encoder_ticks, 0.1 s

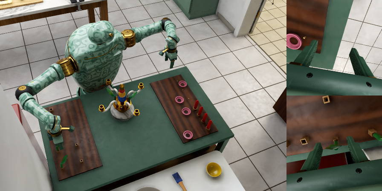R joints 139 76 -116 90 -123 118 -102, 500 -505 101, 0 0 -100, 96 -26 0, 54. L joints 114 87 -78 125 -128 135 -116, 394 398 123, 0 0 -100, -96 27 0, 70. Torso joints 177. Base. Camera 1358 -664 1509, -47 41 -78, 62 79 4
3627,2911,731,3069,653,3392,886,54,3348,3038,1166,3472,589,3585,724,70,177,0,0,2048

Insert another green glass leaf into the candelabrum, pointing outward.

3620,2912,733,3069,656,3384,890,54,3348,3039,1165,3472,589,3585,724,70,177,0,0,2048
